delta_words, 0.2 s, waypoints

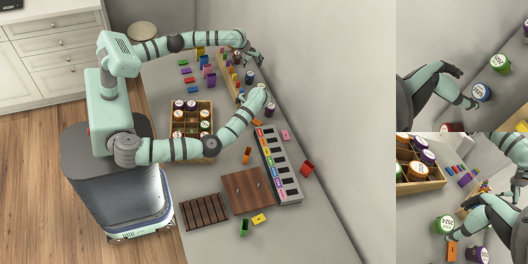R 203 1190 948, 0 100 0, -34 0 94, 71, tips 13 -3 105, 17 81 106, 3 81 106. L 277 1178 1220, 0 100 0, -98 0 -18, 70, tips 13 2 105, 17 -81 106, 4 -80 105. Base. Camera 2158, 0 82 57, 100 0 0

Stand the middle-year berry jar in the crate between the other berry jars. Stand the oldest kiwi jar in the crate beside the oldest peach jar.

R down 31 tipaway 0 close 7t500503500i500497500m500497500 L down 37 away 2 close 8t500495500i500503500m500505500 B500500500
